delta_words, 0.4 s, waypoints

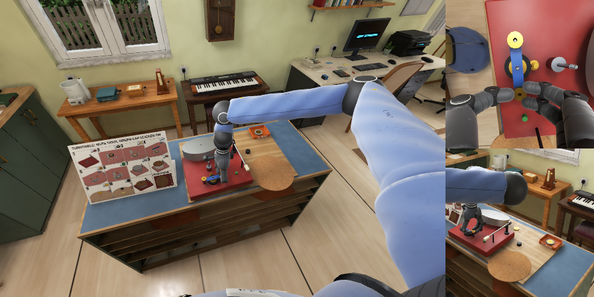R -8 735 526, -3 100 1, -17 -1 99, 12, tips 0 -21 158, 15 14 160, -15 14 161. Base. Head -7 46. Camera 1686, 0 72 69, 100 0 0

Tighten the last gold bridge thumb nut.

R up 2 ccw 10 open 3t500498500i500503500m500502500 B500500500
